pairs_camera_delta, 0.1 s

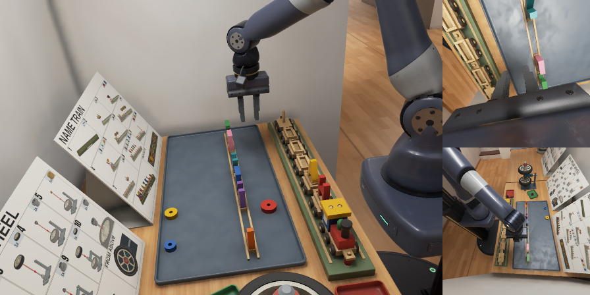R 80 -89 1025, 10 84 53, -99 13 -2, 28. Base. Camera 601, -10 -85 -52

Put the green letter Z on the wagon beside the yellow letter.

position x=-27 y=-12 z=+43 rotation rx=+0.3 ry=-0.2 rz=+0.1 | base forward=+0 left=+0 turn_left=+0.0
